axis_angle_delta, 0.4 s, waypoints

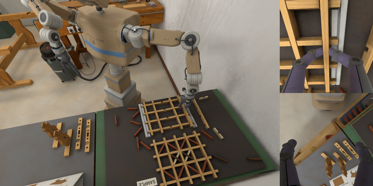R 345 -24 338, 0 0 -100, 0 100 0, 126, tips 0 -74 146, 0 74 147. L 34 679 54, 1 1 -100, -70 71 0, 5, tips 0 10 144, 0 -11 146. Base. Camera 609 697 881, -50 -36 -79, -54 84 -4

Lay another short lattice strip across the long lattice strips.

right position: 0.0 0.1 0.0
left position: 0.0 -0.1 -1.0; rotation: 0.80 0.02 -0.60 0.1; gripper: 0.0; thumb: 0.0 -1.9 -1.0; index: 0.0 3.3 -2.0
base: 0.0 0.0 0.0
